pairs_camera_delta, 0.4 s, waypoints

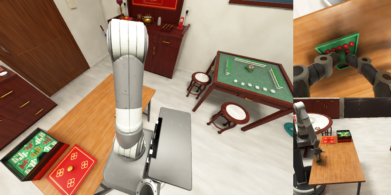R -142 119 862, -7 65 76, -74 48 -48, 7, tips 0 -16 175, 30 122 159, 0 15 177, -30 125 157. Base. Head -76 53. Camera 811, 0 -60 -80

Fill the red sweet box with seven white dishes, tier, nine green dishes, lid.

position x=-10 y=-40 z=-70 rotation rx=+0.0 ry=-0.2 rz=-0.5 grip=-7 thumb thumb_x=+0 thumb_y=+11 thumb_z=-5 index index_x=+0 index_y=+1 index_z=+0 middle middle_x=+0 middle_y=-17 middle_z=-7 ring ring_x=+0 ring_y=+0 ring_z=+0 | base forward=+0 left=+0 turn_left=+0.0
